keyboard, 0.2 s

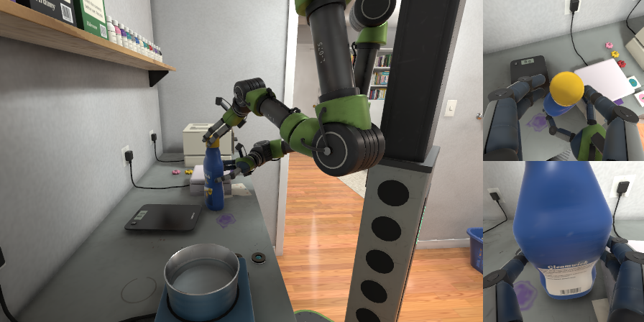R -93 310 865, -93 26 -28, -29 0 96, 101, tips 0 -57 145, 12 64 146, -12 59 147. L -98 176 860, -66 72 22, 34 2 94, 56, tips 0 37 145, 12 -36 147, -12 -36 147. Camera 1315, 0 29 96, 100 -1 0

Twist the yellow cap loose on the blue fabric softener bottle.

R> x15 L> w1 e17 x1
